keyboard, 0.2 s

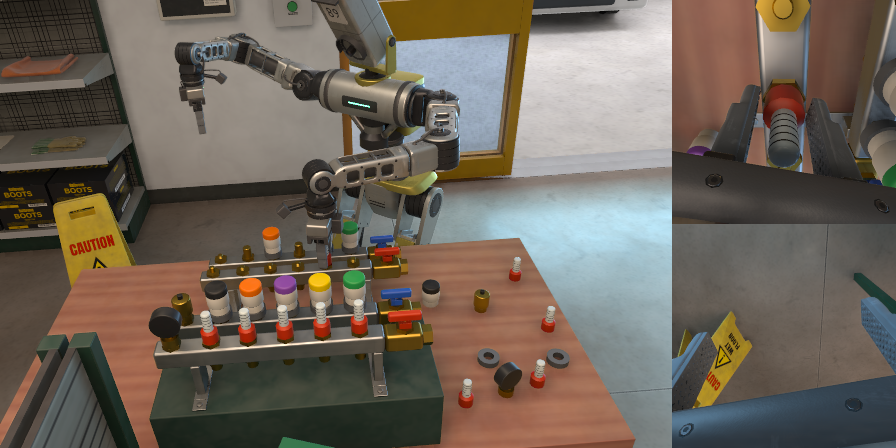R -443 661 1630, 0 100 0, 24 0 -97, 110. L -65 775 1065, 0 100 0, 18 0 98, 36. Base. Camera 1759, -3 54 84, 100 5 0

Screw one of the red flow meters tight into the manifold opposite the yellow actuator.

L> q23
